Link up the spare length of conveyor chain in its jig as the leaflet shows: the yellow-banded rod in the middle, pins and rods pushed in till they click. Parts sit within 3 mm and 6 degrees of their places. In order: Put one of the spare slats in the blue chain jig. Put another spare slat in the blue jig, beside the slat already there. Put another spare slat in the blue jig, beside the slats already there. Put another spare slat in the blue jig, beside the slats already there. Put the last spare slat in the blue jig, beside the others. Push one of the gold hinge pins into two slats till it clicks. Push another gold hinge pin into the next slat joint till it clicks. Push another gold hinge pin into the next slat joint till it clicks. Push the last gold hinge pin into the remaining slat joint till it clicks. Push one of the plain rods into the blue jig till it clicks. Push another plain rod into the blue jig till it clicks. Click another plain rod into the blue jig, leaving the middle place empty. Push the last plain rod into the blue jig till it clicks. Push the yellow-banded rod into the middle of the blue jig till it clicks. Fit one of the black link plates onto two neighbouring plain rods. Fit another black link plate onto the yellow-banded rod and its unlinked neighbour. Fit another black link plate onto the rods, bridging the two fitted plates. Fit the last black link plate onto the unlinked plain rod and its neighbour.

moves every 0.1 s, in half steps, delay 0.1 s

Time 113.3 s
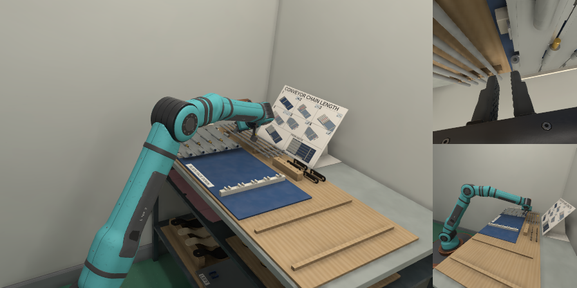C524 R538657646462564567413500450017

R529518514
R508504502
hold
hold
hold
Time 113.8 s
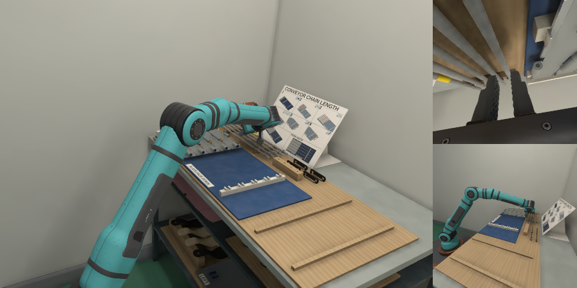C524 R542660648462564567413500450017

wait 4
R498494499
hold
hold
hold
R498512496
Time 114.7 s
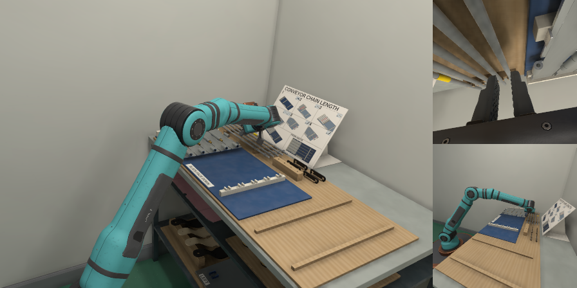C524 R542660649462564567413500450017

R498528496
R498540496
R498538499
R498526499
